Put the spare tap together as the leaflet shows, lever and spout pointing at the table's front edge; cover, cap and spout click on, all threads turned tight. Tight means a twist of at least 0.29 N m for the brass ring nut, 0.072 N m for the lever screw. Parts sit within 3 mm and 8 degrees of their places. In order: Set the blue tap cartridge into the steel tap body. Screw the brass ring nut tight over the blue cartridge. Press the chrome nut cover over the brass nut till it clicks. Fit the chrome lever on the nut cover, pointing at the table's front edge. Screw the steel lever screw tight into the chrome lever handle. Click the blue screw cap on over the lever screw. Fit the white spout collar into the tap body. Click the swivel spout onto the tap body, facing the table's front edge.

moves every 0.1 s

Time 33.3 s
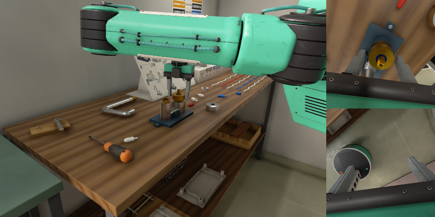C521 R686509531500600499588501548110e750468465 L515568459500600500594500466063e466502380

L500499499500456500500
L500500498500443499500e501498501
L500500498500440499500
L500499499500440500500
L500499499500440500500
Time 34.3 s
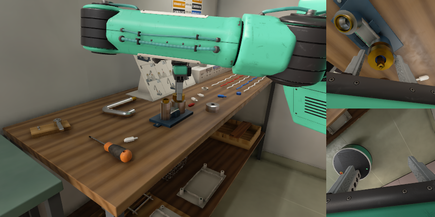C521 R686509531500600499588501548110e749468465 L515568459500600500496500600063e466502381

L500499499500440499500
L500499499500440500500e501497502
L500500499500440500500
L500499499500440500500
L500499499500440500500e500498501
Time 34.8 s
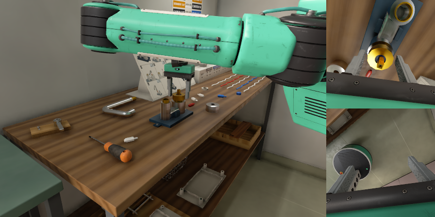C521 R686509531500600499588501548110e749468465 L515568459500600500405500531063e467501381

L500499498500440500500
L500499499500440500500
L500500499500440499500e500499500
L500500499500440499500
L499499499500440500500
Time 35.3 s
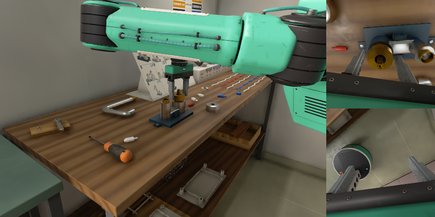C521 R686509531500600499588501548110e749468465 L515568459501600500430500429063e467500380

L499499499500440500500e501498502
L500499499500440500500
L500499499500440500500
L500499498500440499500e501497501
L500499498500441499500
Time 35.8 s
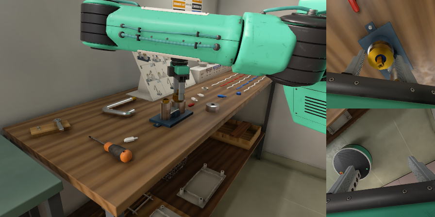C521 R686509531500600499588501548110e749468465 L515568459500600500522500402063e467499380

L500499499500460500500
L500500499500483500460
L500500499500497500460
L500499499500500500460
L500499499500500500490
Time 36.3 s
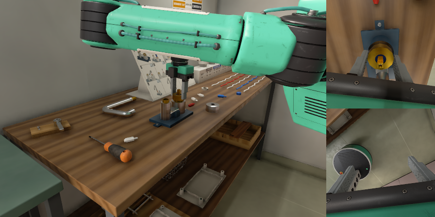C521 R686509531500600499588501548110e749468465 L515568459500600500564500423050e467499381

L500499499500502500490
L500499499500520500490
L500499499500543500500
L500499499500557500500e500501501
L500499499500560501500
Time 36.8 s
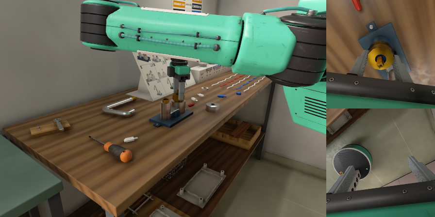C521 R686509531500600499588501548110e749468465 L515568459500600500517500401050e467499381

L500499498500560501500
L500499498501560501500e500501500
L500499498501560500500
L500499498500560500500
L500499498500561500500e500501501
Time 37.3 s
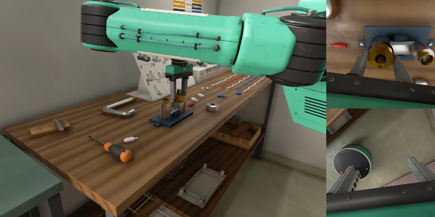C521 R686509531500600499588501548110e750468465 L515568459500600500420500440050e467500381

L500499498501561500500
L499499498501560501500
L499499498500560501500e500501501
L499499498500560501500
L499499498500560501500e500500501
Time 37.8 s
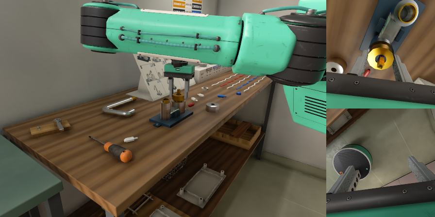C521 R686509531500600499588501548110e750468465 L515568459500600500406500535050e466501380

L499499498500561501500
L499499498501560501500e500499500
L499499498501560501500
L499499498501560501500
L499499498501561501500e499500499
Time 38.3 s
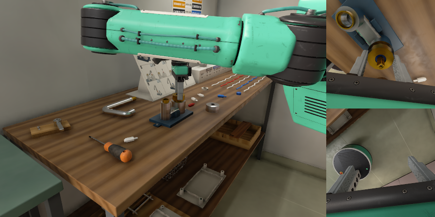C521 R686509532500600499588501548110e750468465 L516568459501600499501501600050e466502381

L499499498502560501500
L499499499502560501500
L499499499502560500500e500500499
L499499499501561500500
L499499499501560500500
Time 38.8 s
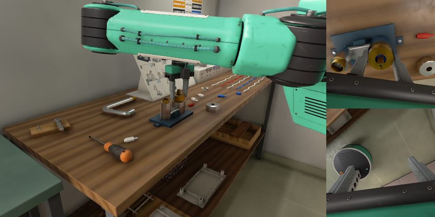C521 R686509531500600499588501548110e749468465 L515569459500600499590501544050e467502381

L499499499501560500500
L499499499501559500500e500500500
L499499499501540500500
L499499499500517500500
hold
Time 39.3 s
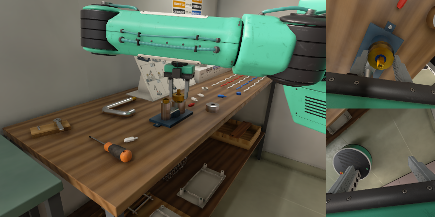C521 R686509531500600499588501548110e749468465 L515569459500600500594500466050e466502380

hold
L499499499500500500512
hold
L500499499500498500500
L500499498500480500500
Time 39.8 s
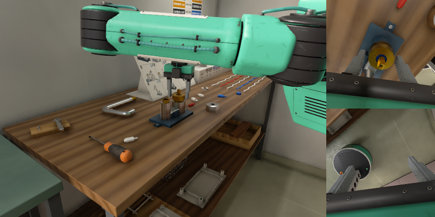C521 R686509531500600499588501548110e749468465 L515569459500600500594500466062e466502381

L500499498500457500500
L500500499500444499500e501499502
L500500499500441499500
L500499499500441500500
L500499498500441500500e501499502
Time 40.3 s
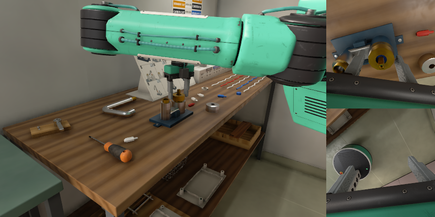C521 R686509531500600499588501548110e749468465 L515569459500600500582500557062e466502381

L500499499500441499500
L500499499500440499500
L500500499500441500500e500498501
L500500499500441500500
L500499499500441500500
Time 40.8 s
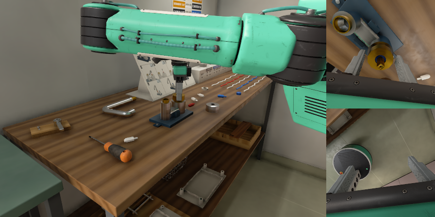C521 R686509531500600499588501548110e749468465 L515568459500600500488500599062e466501381

L500499498500442499500e500500500
L500499498501461500500
L500499498500484500460
L500500499500497500460
L500500500500500500460
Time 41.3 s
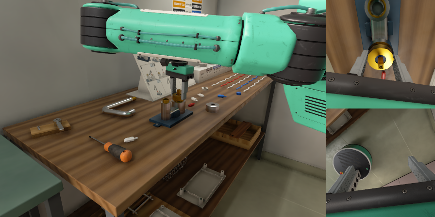C521 R686509531500600499588501548110e750468465 L515568459500600500436500577050e466501381

L500500499500500500490
L500500499500502500490
L500500499500520500490
L500500499500542500500
L500500499500555500500e501500502
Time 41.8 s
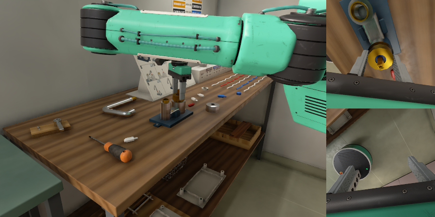C521 R686509531500600499588501548110e750468465 L515568459500600500471500596050e466502381

L500500499501559500500
L500500498501559501500
L500500498501559501500e501500502
L500500498501559500500
L500500498501559500500
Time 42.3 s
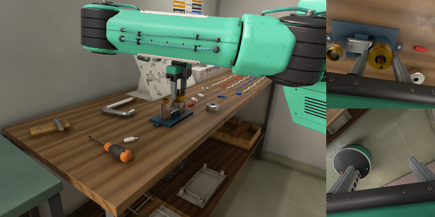C521 R686509532500600499588501548110e749468465 L515568459500600500571500570050e466502381

L500500498501551500500
L500500498500542500500e500500501
L500500498500537500500
L500500498500536500500
L499500497500537500500
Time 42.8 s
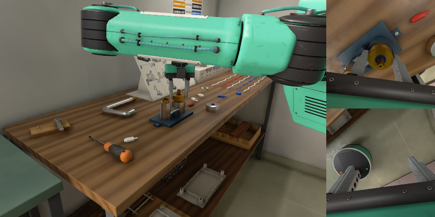C521 R686509531500600499588501548110e750468465 L515569459500600500600500506051e466502381

L499499499500491500500
L499499500500476500490
L499499500500489500490
L499499500501499500490
hold
L499499500501501500500
L499499500501506500500e500498500
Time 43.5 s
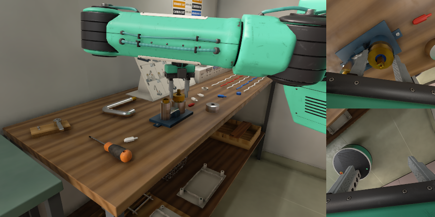C521 R686509531500600499588501548110e749468465 L515568459500600499598500519050e466503381

L499499500501512500500
L499499500501516500500
L500499499500516500500
hold
hold
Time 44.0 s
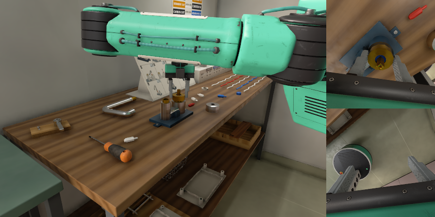C521 R686509531500600499588501548110e749468465 L515568459500600500600500501051e466503381

hold
L499500499500503500512
hold
hold
L500499498
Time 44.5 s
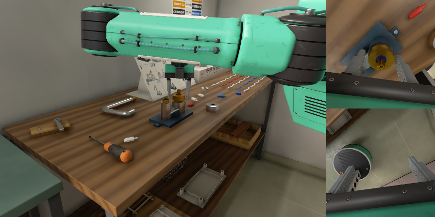C521 R686509531500600499588501548110e749468465 L515569459500600499600500499063e466503381

L500494498
L500482498
L504470500501499500504
L514461504501495500500e506479511
L528463509500491500507
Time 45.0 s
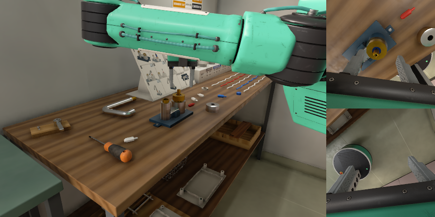C521 R686509531500600500588501548110e750468465 L518558460500600500600500502067e467498382

L543476515500486500500
L553494520500483499508
L555509521500482499500
L549524518500482500508e525506547
L538538513500483500500e520514537
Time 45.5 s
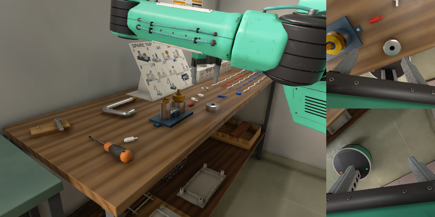C521 R686509532500600499588501548110e749468465 L545559472499600500594501534090e477494405

L526545509501485499503e516518527
L516542505501487499500e511520518
L509531503501491499500
L504515501
hold
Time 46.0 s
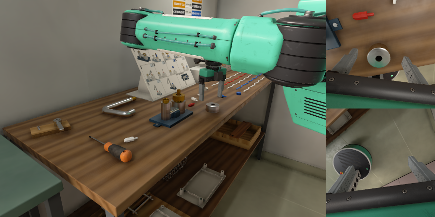C521 R686509532500600499588501548110e749468465 L552575475500600501587499549093e482502414

hold
hold
L502509493500500500484
L504519488
L504522488
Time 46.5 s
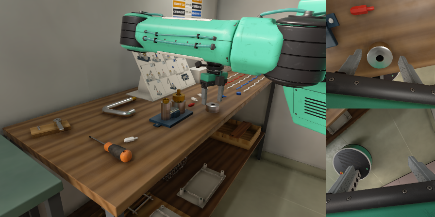C521 R686509531500600499588501548110e749468465 L553580472500600501587500549077e482505414

L503519492
L501512496
L500504498500501501460
L500500499500501500460
L500499498500500500460
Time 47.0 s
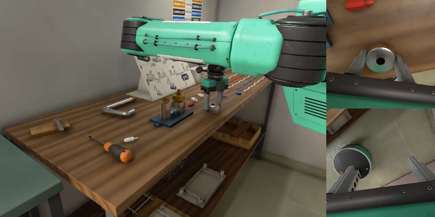C521 R686509531500600499588501548110e749468465 L554584471500600500588500548057e482508415

L500499499500499500490
L500497499500500500490
L500487499500500500490
L499473498
L499456498
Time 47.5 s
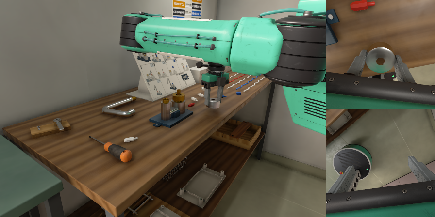C521 R686509532500600499588501548110e749468465 L553577471500600500587500549056e482505414

L496444497e498469493
L484441494
L468447490
L451466485
L439484482
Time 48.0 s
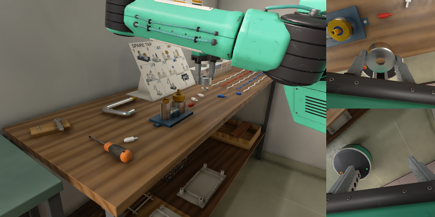C521 R686509531500600499588501548110e749468465 L538552466500600501587500549056e475492401

L436497481e475506449
L440503482e481506454
L457512487e488507468
L475518493
L490513497
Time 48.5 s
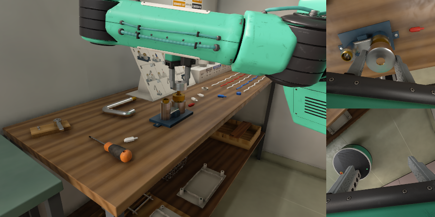C521 R686509531500600500588501548110e750468465 L516557459500600500587500549056e467496380

hold
hold
hold
L500500499
hold
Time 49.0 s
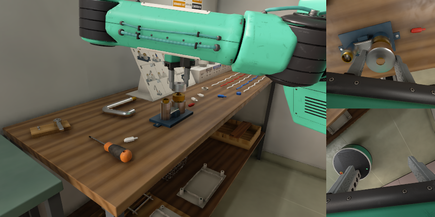C521 R686509531500600499588501548110e749468465 L515558459500600500587500549056e467497379

hold
L500500499
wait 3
L500500499
L500502499
L500504499
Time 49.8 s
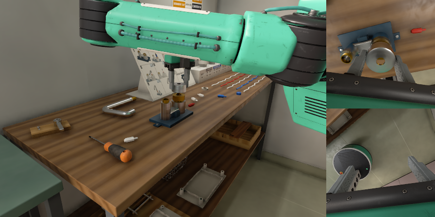C521 R686509531500600499588501548110e749468465 L515559459500600500587500549056e467497380

L501505499
L501505499500501500500
L500504500
L500504500
L500505499
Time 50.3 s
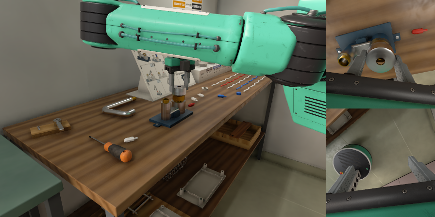C521 R686509531500600499588501548110e749468465 L516562459500600500588500548056e467498380

L500505498
L499505499
L500505499
L500499499
hold
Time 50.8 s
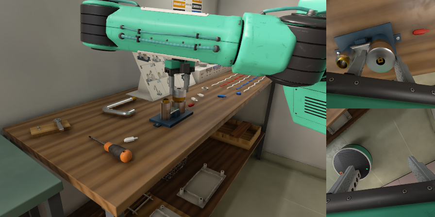C521 R686509532500600499588501548110e749468465 L515563459500600500588500548056e467499381

hold
hold
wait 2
L499500499
L499500499
L498501499500499501500
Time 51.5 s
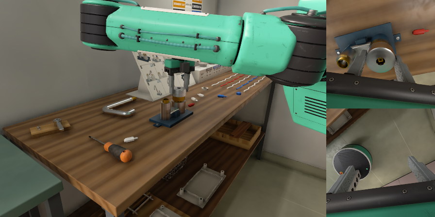C521 R686509531500600499588501548110e749468465 L515563459500600500588500548056e467499380

hold
L500500498500500500500
hold
L501499498
hold
L501499499
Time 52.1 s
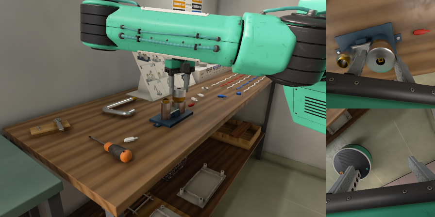C521 R686509531500600499588501548110e749468465 L515564459499600500587501549056e467499380

L500499500
hold
L499500499
hold
L499502498
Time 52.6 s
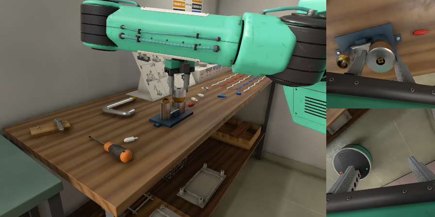C521 R686509531500600499588501548110e749468465 L515564459499600500587501549056e467500381

L500503498
L500504499
L500504499
L500504499
L500503499
